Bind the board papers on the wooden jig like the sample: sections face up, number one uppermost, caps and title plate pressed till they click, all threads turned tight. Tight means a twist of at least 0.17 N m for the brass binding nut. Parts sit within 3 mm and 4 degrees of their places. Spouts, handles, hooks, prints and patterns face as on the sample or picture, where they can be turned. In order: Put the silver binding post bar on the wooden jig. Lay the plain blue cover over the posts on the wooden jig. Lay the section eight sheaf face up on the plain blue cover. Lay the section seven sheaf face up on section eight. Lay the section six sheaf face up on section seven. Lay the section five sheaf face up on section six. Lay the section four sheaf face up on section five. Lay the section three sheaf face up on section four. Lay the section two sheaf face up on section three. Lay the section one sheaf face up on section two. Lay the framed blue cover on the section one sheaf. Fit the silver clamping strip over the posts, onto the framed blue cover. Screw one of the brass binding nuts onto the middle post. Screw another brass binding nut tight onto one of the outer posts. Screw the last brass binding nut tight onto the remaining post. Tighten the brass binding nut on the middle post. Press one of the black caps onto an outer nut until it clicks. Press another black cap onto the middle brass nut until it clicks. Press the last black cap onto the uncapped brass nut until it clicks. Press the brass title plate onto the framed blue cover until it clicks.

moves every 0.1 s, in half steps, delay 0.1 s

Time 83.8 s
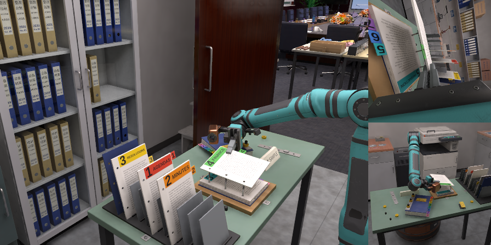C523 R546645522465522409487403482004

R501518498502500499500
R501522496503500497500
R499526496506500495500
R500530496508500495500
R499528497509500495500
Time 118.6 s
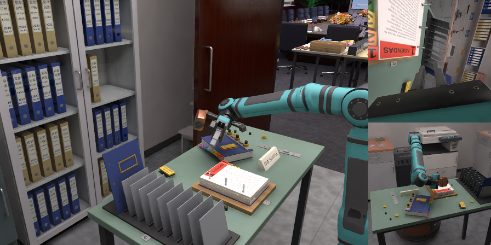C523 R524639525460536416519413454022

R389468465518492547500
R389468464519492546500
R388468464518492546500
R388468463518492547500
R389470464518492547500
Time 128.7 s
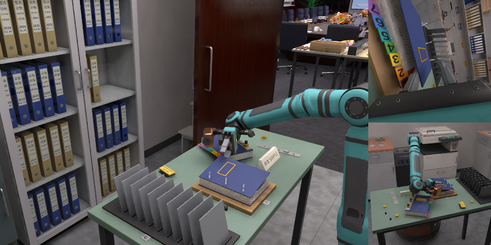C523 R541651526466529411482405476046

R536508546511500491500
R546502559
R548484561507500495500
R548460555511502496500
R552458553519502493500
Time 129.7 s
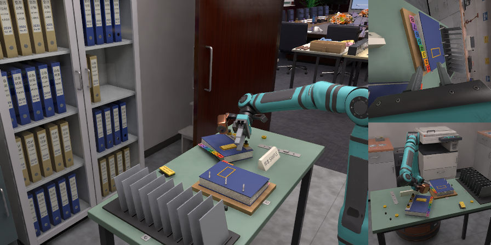C523 R561649548470557424468419451030

R585518579547504480500
R584516580548504481500
R585518580547502480500
R585518580548502478500
R584518581548502478500
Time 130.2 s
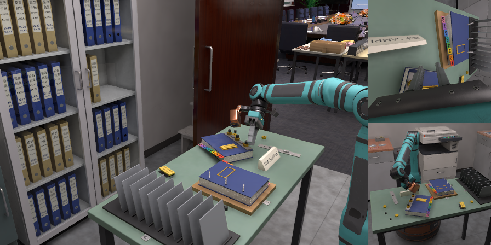C523 R578653564477581446457442431030

R587514582548504478500
R586516583548504479500
R583520582548504479500
R582526580546502480500
R578530578546502480500
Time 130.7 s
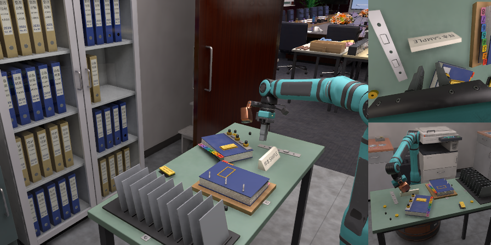C523 R594657581489596475449473419030

R572530568541502483500
R556528554535502485500
R537520536524500489500
R519512519515500493500
hold
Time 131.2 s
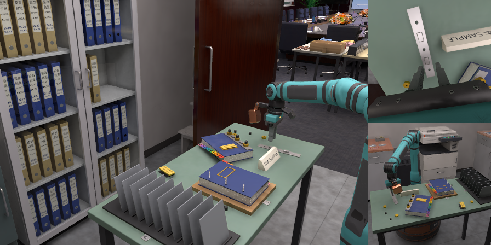C523 R606662592499600498446498416030

hold
R502498499
hold
R501500497
R500518496
R498540494
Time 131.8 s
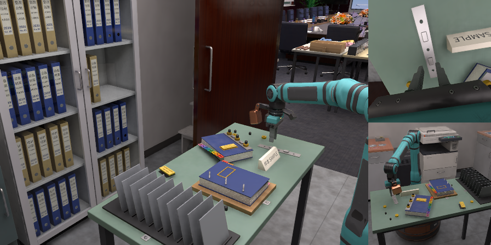C523 R607663593500600500446500416030

R498554494
R498556494
R500538496
hold
hold
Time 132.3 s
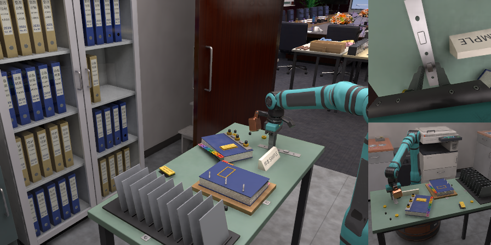C523 R607672592500600500446500416030

R501500497501500502470
hold
hold
hold
R501492497
R499472498
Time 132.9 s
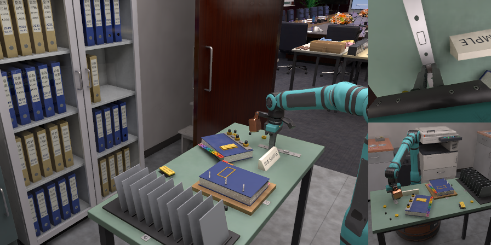C523 R607673592500600500446500416014

R496444493
R483414477500502500500
R469392458
R453384437
R444388424499502498500
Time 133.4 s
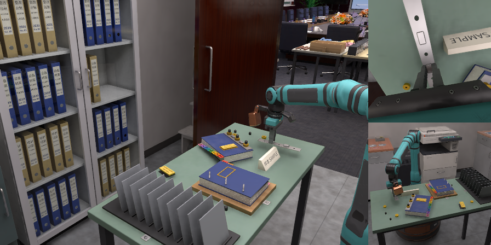C523 R604660589499600500446500416014

R432408410
R425430399500504500500
R416460390
R411482384
R409498383498502501500
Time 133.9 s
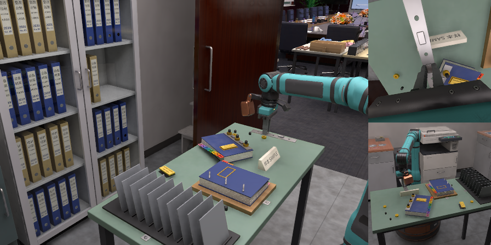C523 R590644571500600501444501417014

R408506381498502501500
R409508380
R410510380498502501500
R410508380498502501500
R408508381498504501500
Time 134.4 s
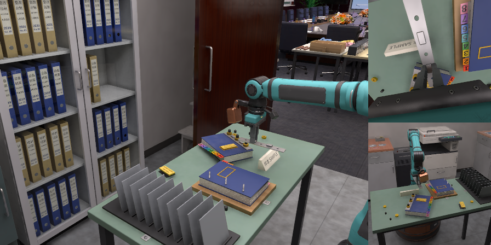C523 R572646548500600501443501418014

R408510381
R409510381
R408508381498502501500
R408502381
R409494383498502501500
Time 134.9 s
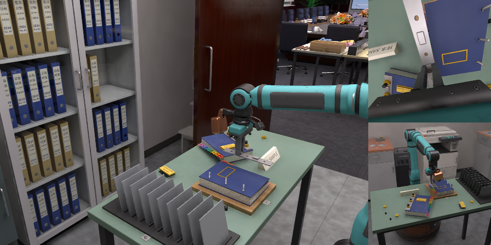C523 R554647525500600501442501419014

R415490389498502501500
R433500410
R454514437498502501500
R475520466
R491514484
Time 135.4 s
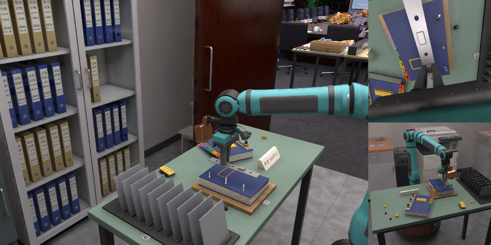C523 R539648507500600501441500420014

hold
hold
hold
R493498488
R485500476
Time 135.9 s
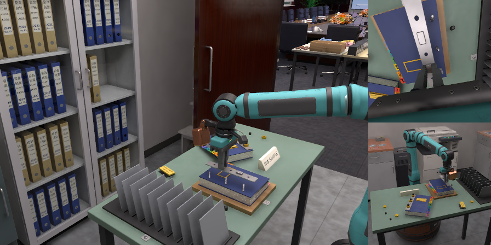C523 R538649505500600500440500420014

R476502468
R475506466
R483508473
R490512483
R497512492
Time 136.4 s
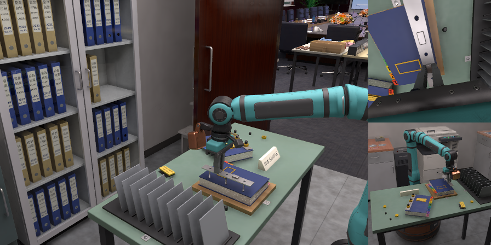C523 R534651500500600500440500420014

R500514497
hold
hold
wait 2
R502510499
R502522499
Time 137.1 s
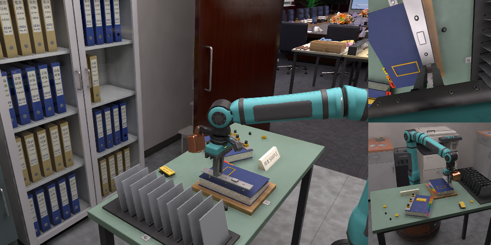C523 R534653499500600500440500420014

R502532499
R503532500
R504522499
hold
hold
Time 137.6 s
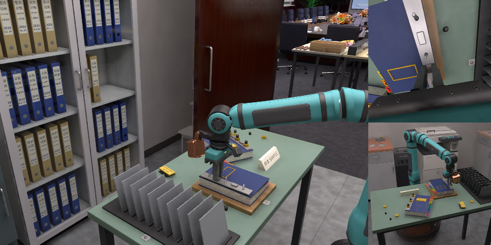C523 R534659499500600500440500420014

hold
hold
R502498499500500500511
hold
hold
hold
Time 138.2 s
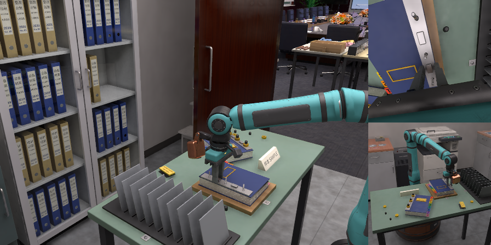C523 R534659499500600500440500420024

R503484500
R503460500
R514446519500504500510
R532452553500508500500
R554470589500512500500
R566488613500514500500
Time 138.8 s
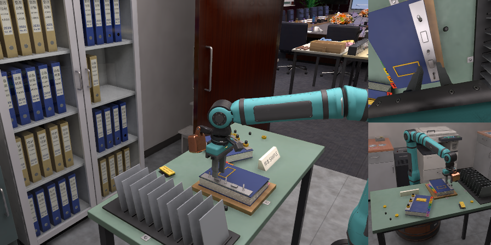C523 R536652503500600500439500421035

R573496624500514500500
R576498627502514499500
R577496629502514499500
R579494631501516499500
R577494630501516499500
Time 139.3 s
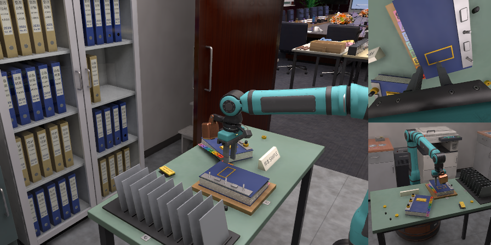C523 R550651528500600499431499427035

R577494631501516499500
R576492631503514500500
R578492631503514500500
R577490629503516500500
R577492631501516498500
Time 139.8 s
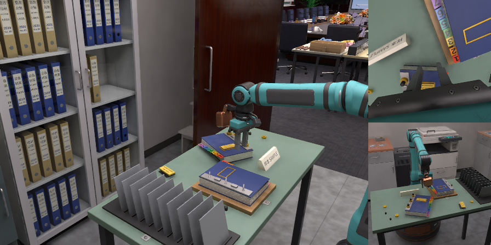C523 R565650553499600499424499435035

R577492629501516498500
R576492629501514498500
R578492629501516498500
R576492630501516498500
R576496632501516498500
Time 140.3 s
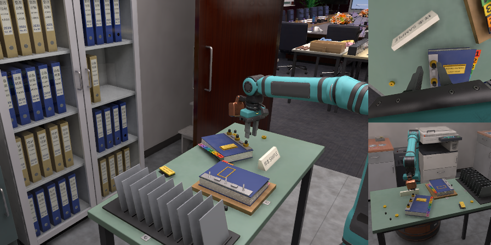C523 R579649579500600499417499444035

R575500629503516499500
R575512628503516499500
R573526626503516499500
R571542621501514498500
R567558616501514498500
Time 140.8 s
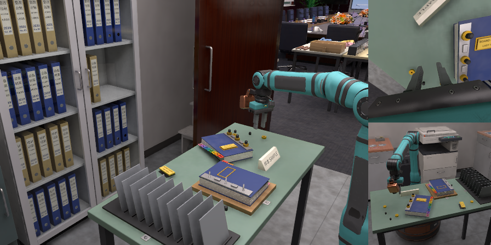C523 R594651604499600500412499453035

R558560600501514498500
R548556579501512498500
R533540553
hold
hold
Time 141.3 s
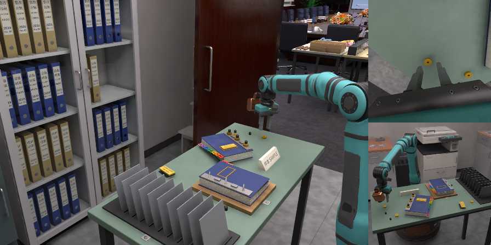C523 R604661622500600499408500460035

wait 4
R499498497
hold
hold
R499518493
R498540490
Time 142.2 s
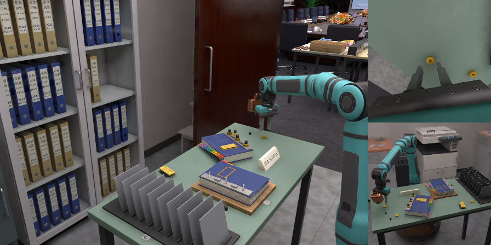C523 R604662622500600500408500460035

R498554490
R497554492
R498536495
hold
hold
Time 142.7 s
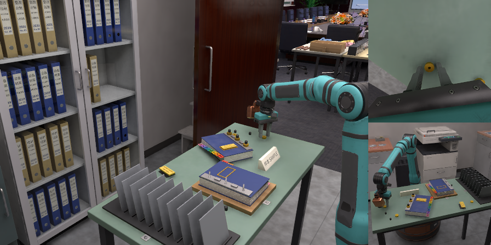C523 R604672621500600500408500460035

R501500498502502501466
hold
R501498498
R501498498500500500500
R499494497
R498472495500498500500
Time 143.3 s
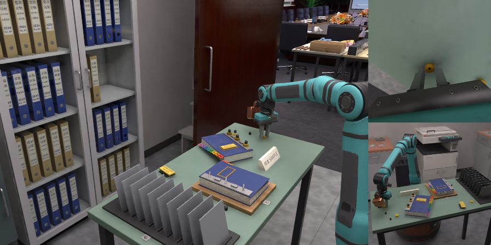C523 R604672621500600500408500461024

R495446487500494500500
R483420462500482500500
R469406432500470500500
R456408405500458500500
R447416389500452500500
